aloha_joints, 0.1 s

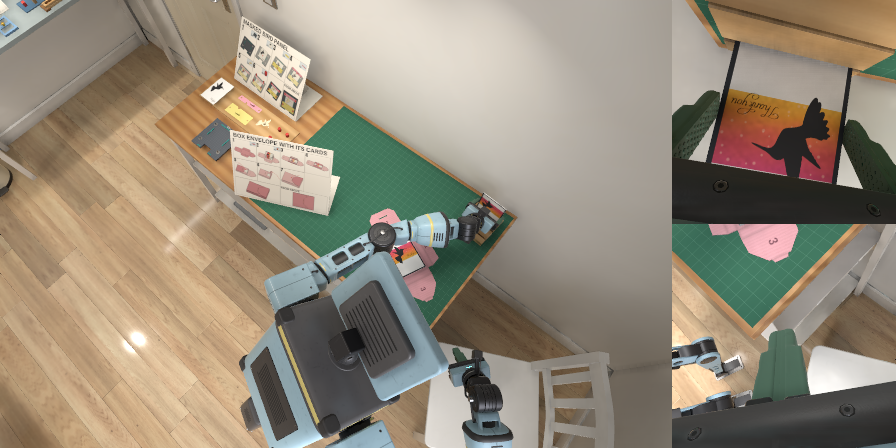R joints 104 56 -58 124 -79 69 -12, 450 -127 1000, 14 66 -74, 98 -21 1, 0. L joints 112 14 -86 35 -145 46 -117, 861 278 904, 80 28 -53, -33 94 0, 104. Torso joints 360. Base. Camera 113 -145 2399, 12 39 -91, 91 -42 -6
[1.961, 0.245, -1.507, 0.616, -2.532, 0.808, -2.038, 0.95, 1.807, 0.977, -1.007, 2.167, -1.384, 1.202, -0.213, 0.00, 0.360, 0.000, 0.000, 0.000]

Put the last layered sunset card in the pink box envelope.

[1.978, 0.256, -1.504, 0.638, -2.522, 0.828, -2.047, 0.91, 1.807, 0.978, -1.007, 2.169, -1.384, 1.202, -0.212, 0.00, 0.361, 0.000, 0.000, 0.000]
